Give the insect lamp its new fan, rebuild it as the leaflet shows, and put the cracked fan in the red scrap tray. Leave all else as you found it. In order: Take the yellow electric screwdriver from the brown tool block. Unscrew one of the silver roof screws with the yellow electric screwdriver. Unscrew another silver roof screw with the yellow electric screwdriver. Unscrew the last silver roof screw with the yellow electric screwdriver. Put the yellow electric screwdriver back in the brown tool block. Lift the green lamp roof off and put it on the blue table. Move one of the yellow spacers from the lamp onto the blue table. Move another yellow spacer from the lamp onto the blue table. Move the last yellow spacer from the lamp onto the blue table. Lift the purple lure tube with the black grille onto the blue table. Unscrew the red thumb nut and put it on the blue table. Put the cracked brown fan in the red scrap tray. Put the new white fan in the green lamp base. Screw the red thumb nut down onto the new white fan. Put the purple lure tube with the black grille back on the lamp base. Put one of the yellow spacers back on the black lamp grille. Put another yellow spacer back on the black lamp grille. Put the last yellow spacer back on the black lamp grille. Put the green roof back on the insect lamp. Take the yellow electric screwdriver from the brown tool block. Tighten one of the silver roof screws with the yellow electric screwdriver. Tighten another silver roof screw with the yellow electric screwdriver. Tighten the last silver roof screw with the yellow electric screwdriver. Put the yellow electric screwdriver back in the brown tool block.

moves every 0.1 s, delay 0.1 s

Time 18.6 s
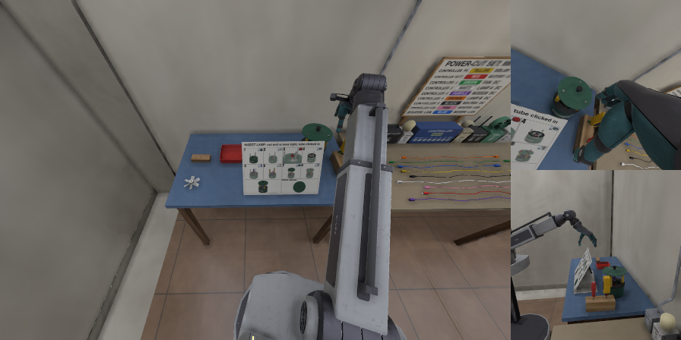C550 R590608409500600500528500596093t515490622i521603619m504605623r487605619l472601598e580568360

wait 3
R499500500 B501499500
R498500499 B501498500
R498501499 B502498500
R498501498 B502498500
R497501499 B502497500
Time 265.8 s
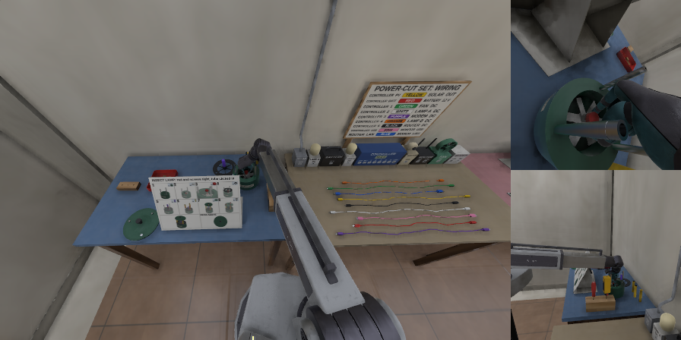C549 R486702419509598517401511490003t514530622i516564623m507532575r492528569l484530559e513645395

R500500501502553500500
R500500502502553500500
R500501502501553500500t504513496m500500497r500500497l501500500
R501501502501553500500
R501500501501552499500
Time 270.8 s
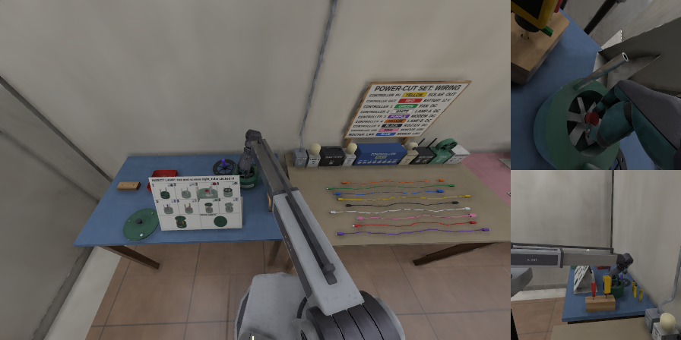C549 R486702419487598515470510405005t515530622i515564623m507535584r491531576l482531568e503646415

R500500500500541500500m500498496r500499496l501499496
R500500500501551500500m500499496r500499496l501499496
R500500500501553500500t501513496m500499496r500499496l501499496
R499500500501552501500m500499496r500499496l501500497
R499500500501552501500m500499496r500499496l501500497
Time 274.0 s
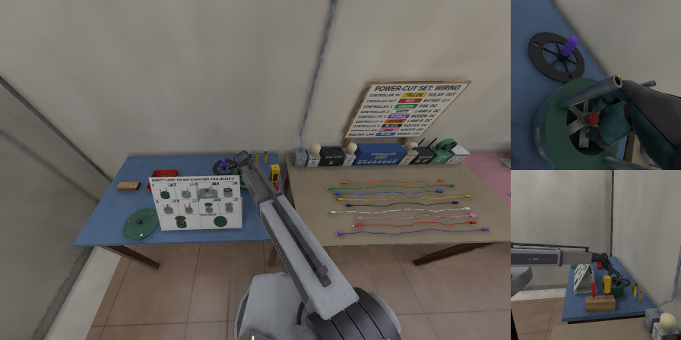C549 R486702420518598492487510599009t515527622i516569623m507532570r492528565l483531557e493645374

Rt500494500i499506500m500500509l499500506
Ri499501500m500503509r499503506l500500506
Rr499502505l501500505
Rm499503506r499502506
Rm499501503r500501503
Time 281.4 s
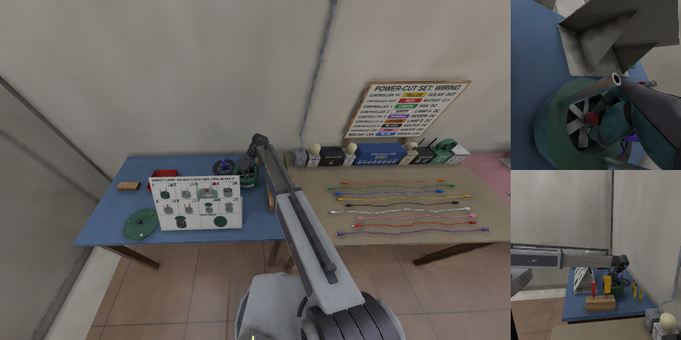C549 R486702419502598520412511454004t514530622i516565622m506533577r492529570l484530559e513645399

R499500500501553500500m501499496r500500496l500500498
R499500501501553501500
R500500501501553501500m500500497r500500497
R500500501501553500500
R500500501501553499500
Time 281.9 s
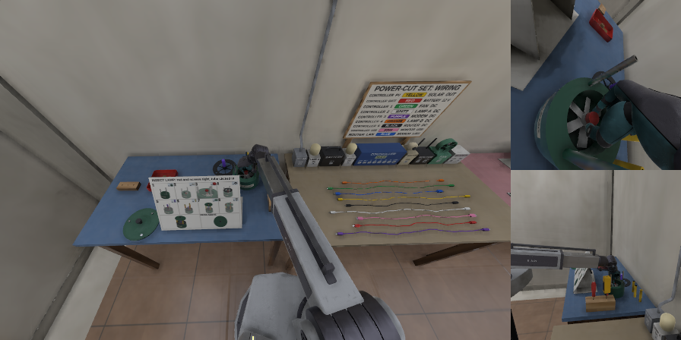C549 R486702419516598511408511538003t515531621i516565622m507532572r492528566l484531557e511645383

R500500502502553499500
R500500502502552499500
R501500502502549500500
R501500502502531500500
R501500501501512499500
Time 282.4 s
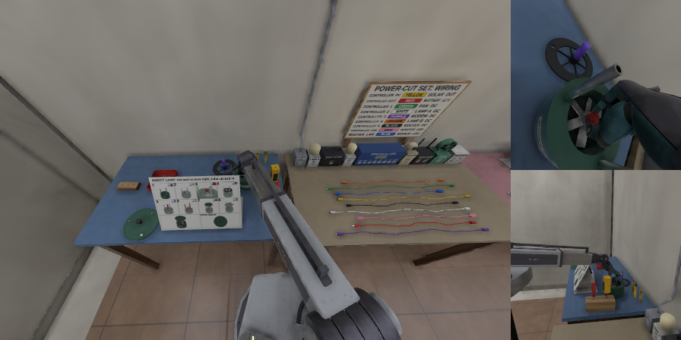C549 R486702419518598493477511597003t515531621i516566622m507532571r492528565l484530556e496645374

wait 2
Rt502507498i501495499m500500499
Rt500502500i500498500r500500499
Rt499500500i500501500m500500501r500500499
Rt500499500m500500501r499500500
Ri500501500r499500500
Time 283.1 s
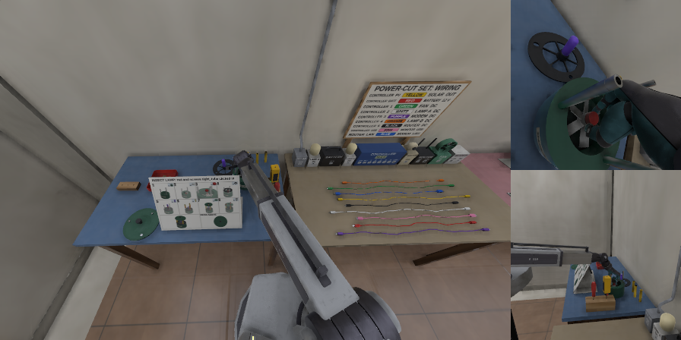C549 R486702419518598492488510599005t515530622i516566623m507532570r492528565l484530556e493645374

Rt500499500i500501500r500500499
Rt500497499i500503500r501500500
Rt500491499i500507500m500501503r500500503l500500502
Rt500492500i499507500m500499507r500501505l499500508
Rm499502510r499501505l499500507
R500500500500496500500m499503509l499502510
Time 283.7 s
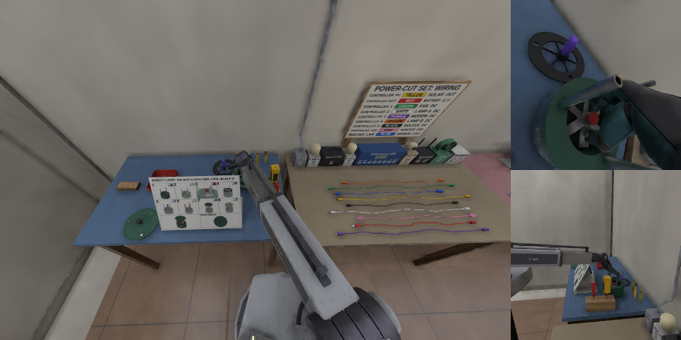C549 R486702420519598492488510599017t515521621i515574623m507532576r492528570l483530561e493645374

R500500499500478500500m499501503r500501503
R500500499500459500500m500501503r500501503
R501500499500450501500m500501503r500501503l500501504
R502500499499448501500r500501502l500501502
R502500499499447501500m500501503r500501502l500501502
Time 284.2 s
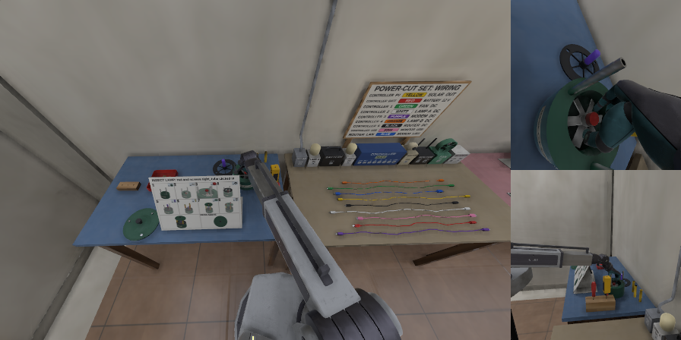C549 R486702419521598502442511581020t515520622i515575623m507534583r492530576l482532569e502645375

R501500499500447501500m500501502
R501500499500447501500
R502500500499447501500
R502500500498448501500
R503500500498448501500
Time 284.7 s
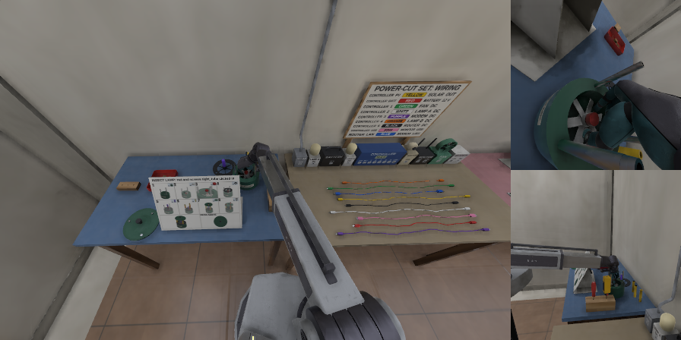C549 R486702419511598518401511498021t515520622i515575623m507536586r492531578l481533570e513645390

R502500500499447501500
R502500501499447500500
R502500501499447499500
R501500501498451499500t500501500
R501500501498469500500t500504500i500497500
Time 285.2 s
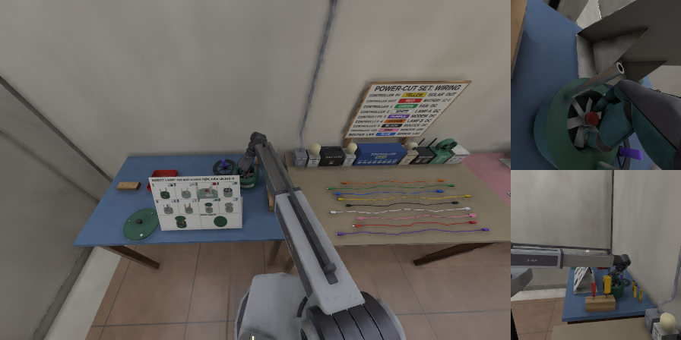C549 R486702419491598519446512417021t515520622i515575623m507536586r492531578l481533570e508645410

hold
Rt500504500
Rt500503500i500497500
Rt500503500
Rt500503500
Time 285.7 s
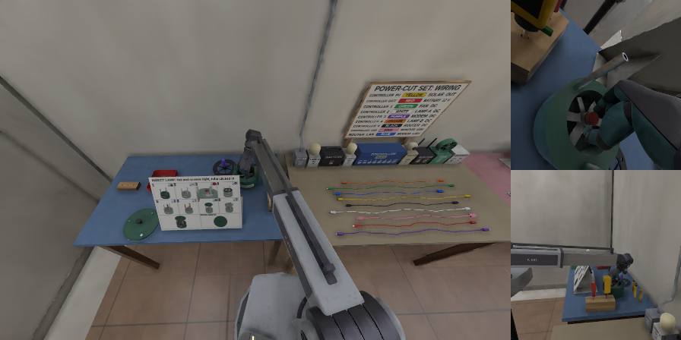C549 R486702419486598515470510405014t515525622i515571623m507536586r492531578l481533570e503646415

Rt500503500i500498500
Rt500503500
Rt500503500i500498500
Rt500503500
Rt500499500i500498500
Ri500498500
Ri500498500
R500500499500503500500i500497500
R500500499500521500500i500499500
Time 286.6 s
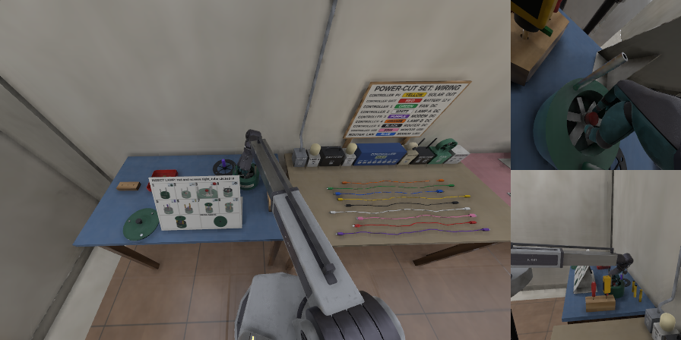C549 R486702419486598515470510405009t515527622i515567623m507536586r492531578l481533570e503646415

R500501500501541500500t500505499i500497500r500500499
R500501500501550500500t501509498i501493499m500499497r500499496l501499497
R500500500500553500500t501513497i502488498m500498496l502499496
R500500500500553501500m500498496r500499496
R500500500501553501500t502513496i501488497m500498496r500499496l502500496
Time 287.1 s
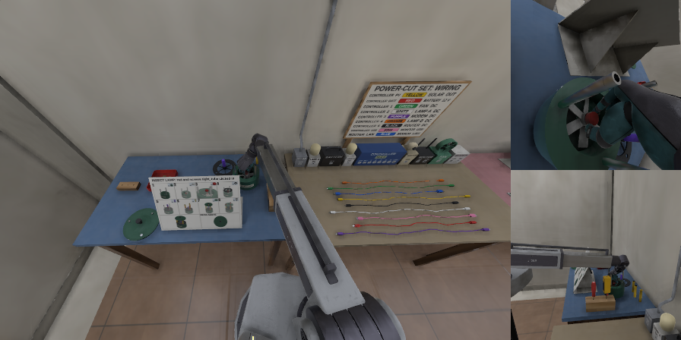C549 R486702419500598520417511446005t514529622i516564623m507535584r492531575l482532568e512645404

R500500500501553500500m500498496r500499496l501499496
R500500500501553500500t503513496m500499496r500499496l501499496
R500500500502552500500m500499496r500499496l501499496
R500500501502552500500m500499496r500499496l501500496
R500500501501553500500m500499496r500499496
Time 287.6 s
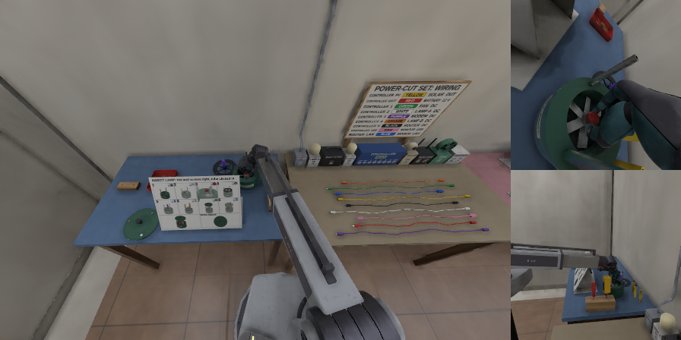C549 R486702420516598511408511538003t514530622i515565622m507533578r492529570l483531561e511645383

R500500501501553500500m500499496r500499496l500500498
R501500501501552499500
R501499501501549499500m500500497r500500497l500500499
R500499501502531499500
R500499500502512499500
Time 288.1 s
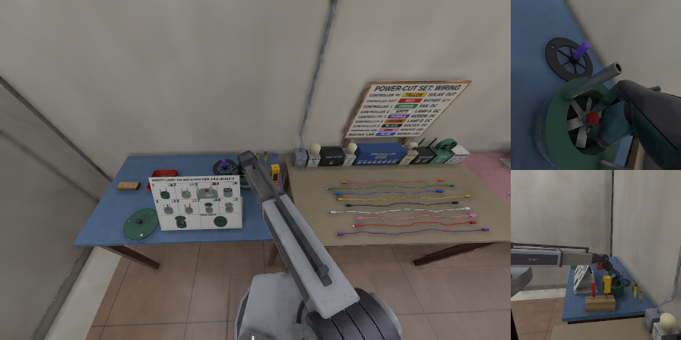C549 R486702419518598493477511597003t515531622i515565622m507531573r492528566l483531557e496645374

Rm500501498r499501498
hold
Rt502509497i501491498
Rt501503499i501497499m500500501r501500500
Rt500499500i500501500m500499501
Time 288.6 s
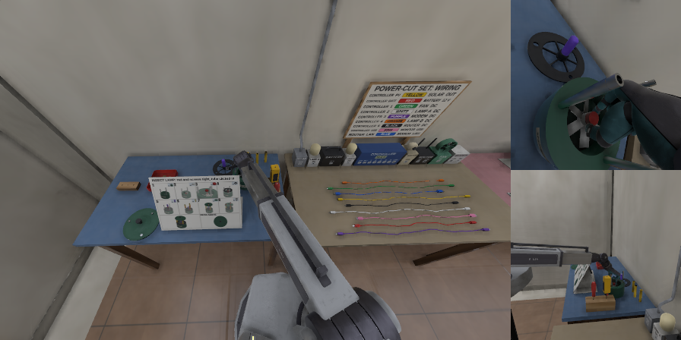C549 R486702419518598492488510599004t514530622i515565622m507533570r492529565l483531557e493645374

hold
Rt500499500
Ri500501500
Rt500497500i500503500
Rt501492500i500508500m500501503r499500503l500500503
Rt501492500i500508500m500502506r499501506l500500505
Rm500501506l499501509
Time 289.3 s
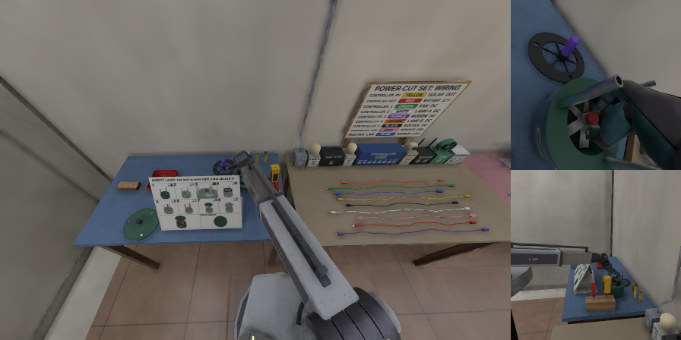C549 R486702419519598492488510599011t514525622i515570623m507532572r493528566l483531558e493645374

Rm499502510l499501506
Rm499502508r499501503
R501501500500497500500m500502507r499501503l500501502
R500501500499479500500r500501503l500501502
R500500499499459500500m500501503r500501503l500501502
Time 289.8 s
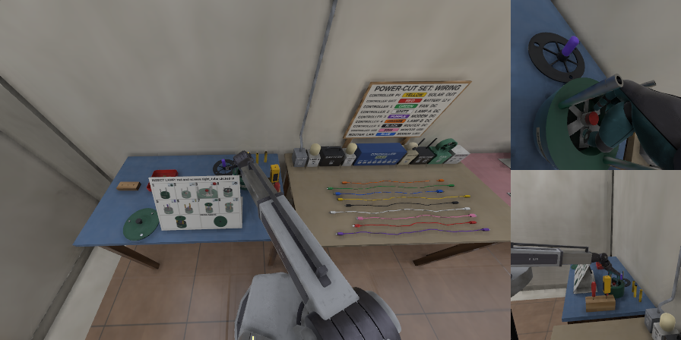C549 R486702420519598493486510599020t515520622i516576623m506535584r491530573l482531565e493645374

R501500499500449500500r500501503l500501502
R502500499500448501500r500501503l501500504
R502500499499448501500m500501500
R502500499499447501500r500500501l500500501
R501500499499447502500l500500501
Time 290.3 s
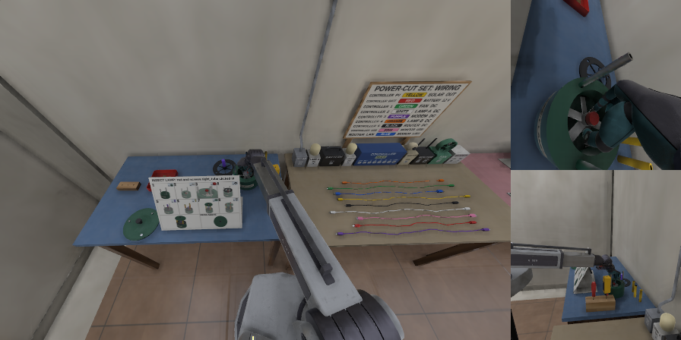C549 R486702419519598509416512553021t515520622i516576623m506536587r492532578l482532570e508645379

R502500500499447502500
R502500500499447501500
R502500500499447500500
R502499500499447500500
R502499501498448500500
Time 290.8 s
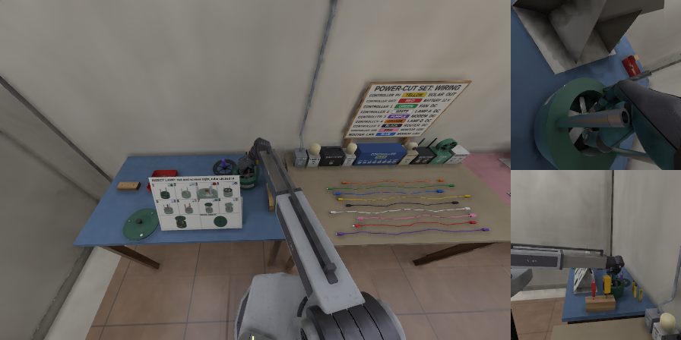C549 R486702419501598521413512452021t515520622i516576623m506536586r492532579l482532570e512645403

R502500501498448500500
R501500501499451500500t500501500
R501500500499469500500t500505500i500496500
R501500500499488499500
Rt500504500
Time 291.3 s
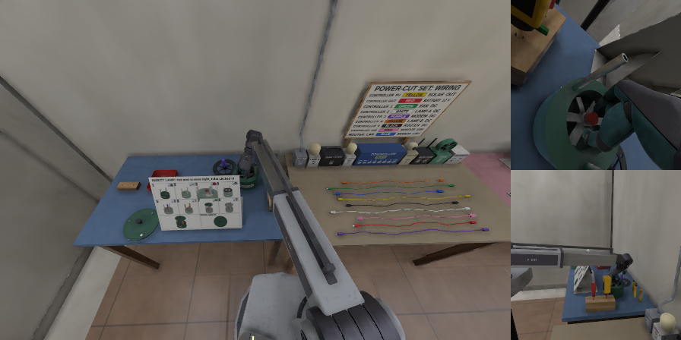C549 R486702419486598516468511406019t515521622i516575623m506536586r492532579l482532570e504645414

Rt500503500i500498500
Rt500503500i500498500
Rt500503500
Rt500504500
Ri499499500
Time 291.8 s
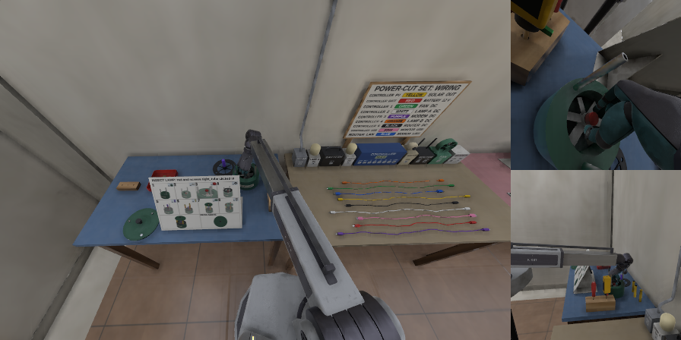C549 R486702419487598515470511405010t515528622i516570623m506536587r492532579l482532570e503646415

Rt499501500
Rt500499500
Ri500498500
Rt500499500
Ri500498500
Ri500498500
Ri500498500
Ri500497500
Ri501497500
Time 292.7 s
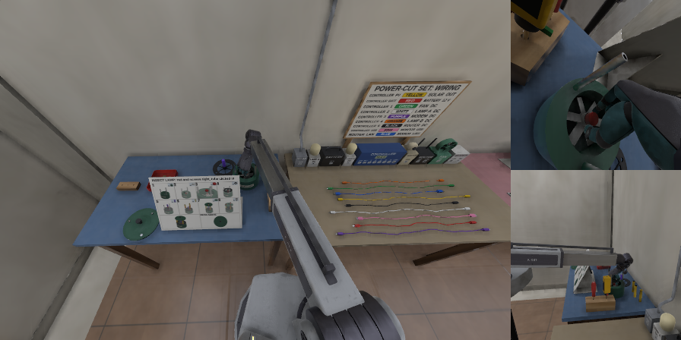C549 R486702419487598515470511405010t515527622i515566623m506536587r492532579l482532570e503646415

Rt500502500i500499500
Rt501506498i501495499m500499499r500499498l500500499
Rt501511497i501491498m500498496r500499496l501499497
Rt501512497i502488498l502499496
R501500500500503500500t501511497m500498496r500499496l502500496
R500500500500521500500m500498496r500499496l502500496
R500501499500541500500m500499496r500499496l501499496
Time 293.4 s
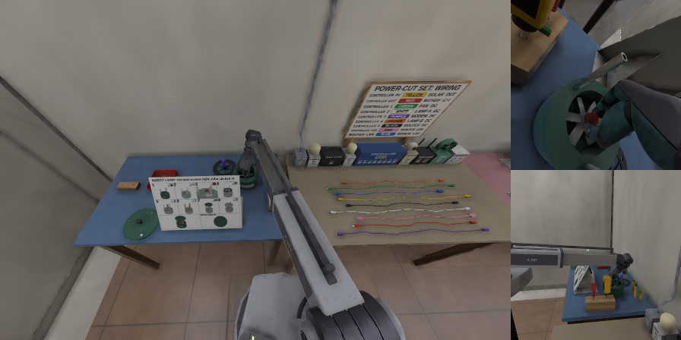C549 R486702419488598516465511407005t515529622i516565623m506534582r492530574l483531565e503646415

R500501499500551501500i501490498m500499496r500499496l501499496
R500501500501553501500m500499496r500499496l500499496
R500501500501553500500m500499496r500499496
R500500500501553500500t503511496m500499496r500499496l500500498
R500500501501553501500m500499496r500499496l500501498
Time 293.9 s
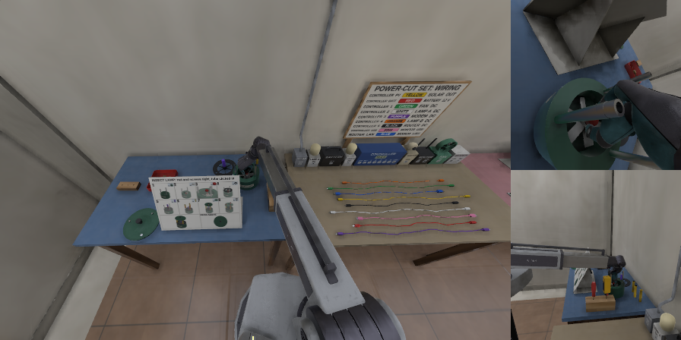C549 R486702419508598518402511481004t514529622i516564623m507532575r492528568l483530559e513645395

R500501501501553501500
R501501501501553500500m500500497r500500497l500501499
R501500501501552499500
R501500501501552499500
R501501501502553500500t503510497m500501498r500501498
